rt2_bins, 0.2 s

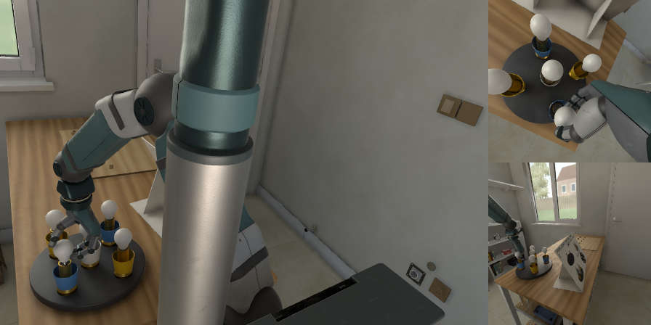R 537 181 161, 14 58 -80, -19 -78 -60, 38, tips 15 18 124, 21 72 126, 4 71 125. Base. Camera -235 280 796, 71 -55 -44, -55 -82 14

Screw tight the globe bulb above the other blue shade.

0 127 128 127 128 127 50 192 128 128 128 128 128 128 128 128 128 128 128 128
